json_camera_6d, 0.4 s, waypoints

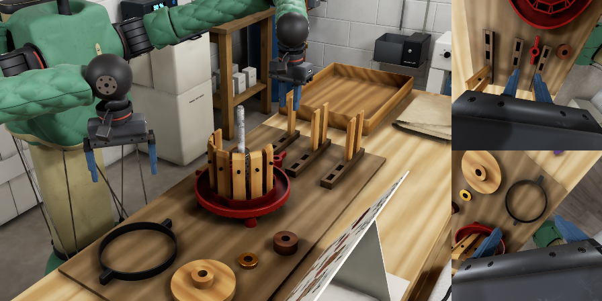R -211 43 1027, 4 87 49, -98 13 -15, 110. L 176 -128 1359, 3 87 49, -81 -27 52, 30. Camera 1629, -3 -87 -49
{"right": {"position": [-0.211, 0.043, 1.027], "rotation": [0.192, 0.475, -0.859, -0.981, 0.126, -0.149], "gripper": 0.110}, "left": {"position": [0.176, -0.128, 1.359], "rotation": [-0.584, 0.415, -0.698, -0.811, -0.266, 0.521], "gripper": 0.030}}

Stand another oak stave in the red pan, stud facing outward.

{"right": {"position": [-0.211, 0.043, 1.027], "rotation": [0.192, 0.475, -0.859, -0.981, 0.125, -0.150], "gripper": 0.110}, "left": {"position": [0.260, -0.140, 1.413], "rotation": [-0.583, 0.417, -0.697, -0.812, -0.263, 0.522], "gripper": 0.030}}
